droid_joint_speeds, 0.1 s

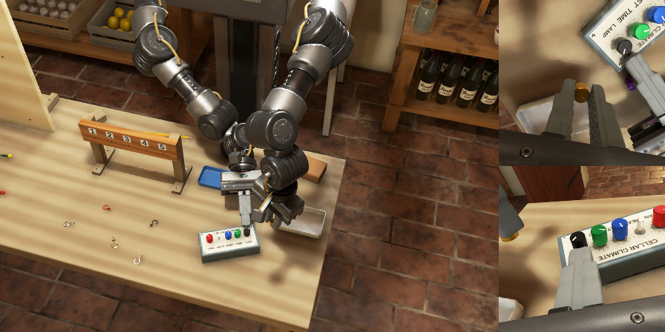R joints 69 -21 -118 48 -1 -51 -68, 674 222 49, 89 32 -33, 33 -94 0, 0. L joints 98 12 -135 42 -63 41 -84, 683 288 95, -4 -7 -100, -50 -86 8, 15. Torso joints 733. Camera 1352 413 1106, -62 -17 -77, -27 96 1

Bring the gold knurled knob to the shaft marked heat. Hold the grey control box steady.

[-0.09, -0.07, -0.09, -0.19, 0.06, 0.08, 0.00, 1.00, -0.14, -0.24, 0.18, -0.25, 0.09, -0.15, -0.45, 1.00, 0.043]
